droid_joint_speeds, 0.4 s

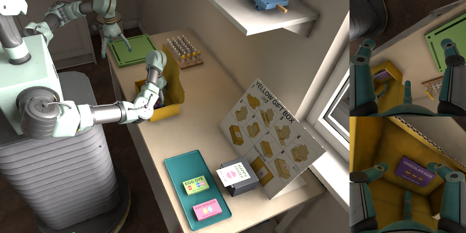R joints 61 -7 -61 65 96 -130 17, 524 85 57, 0 0 -100, 1 100 0, 93, tips 0 -54 146, 47 27 147, -47 27 147. L joints 59 69 -46 116 138 -135 3, 400 390 190, 0 -3 -100, 0 100 -3, 142, tips 0 82 147, 71 -41 147, -71 -41 147. Torso joints 323. Base. Camera 194 -874 1036, 27 61 -74, 92 -39 2

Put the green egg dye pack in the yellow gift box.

[0.27, 0.36, -0.18, 0.52, 0.72, -0.25, 0.67, 0.34, 0.000, 0.000, 0.000, 0.000, 0.000, 0.000, 0.000, 0.000, 0.000, 0.01, 0.00, 0.00, 0.00, 0.00, 0.00, 0.01, 0.00, 0.000, 0.000, 0.000, 0.000, 0.000, 0.000, 0.000, 0.000, 0.000, 0.000, 0.000, 0.000, 0.000]
